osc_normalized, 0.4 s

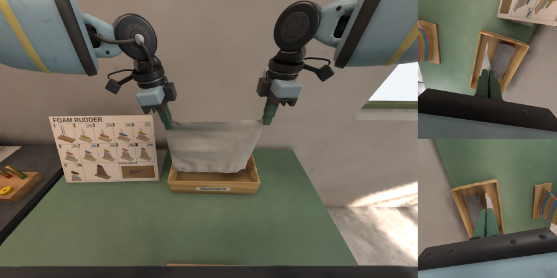R 490 -167 355, 0 0 -100, -100 -2 0, 2. L 489 117 340, 1 -12 -99, 100 2 1, 2. Base. Head 0 43. Camera 159 0 587, 73 0 -68, 0 -100 0

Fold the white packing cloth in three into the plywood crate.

[0.101, -0.021, -0.242, 0.000, 0.000, 0.000, 0.95, 0.086, -0.016, -0.245, 0.000, 0.000, 0.000, 0.91, 0.000, 0.000, 0.000, 0.000, 0.000]
